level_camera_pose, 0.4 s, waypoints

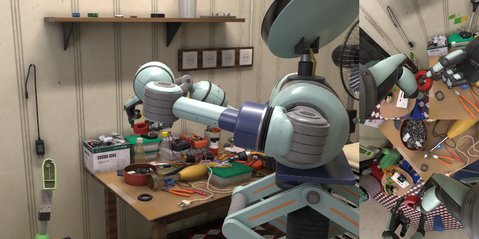R -111 368 1455, -66 16 -74, 11 99 12, 5, tips 15 32 124, 16 59 125, 6 44 63, -10 42 56. L -134 363 1427, 11 99 12, 85 -3 -53, 39, tips 16 -11 124, 15 -84 125, 6 -45 63, -10 -43 56. Camera 651, 0 23 97, 100 0 0
R472592614434516426511599512005t500500500i500500500m500500500r500500500 L466591607511599512585497447039t500500500i500500500m500500500r500500500

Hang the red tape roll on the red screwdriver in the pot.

R480591623431515430511599510000t501515495i502484494r500500501 L463587603510599511585497447049t499507500i500494500m500502508r500501505
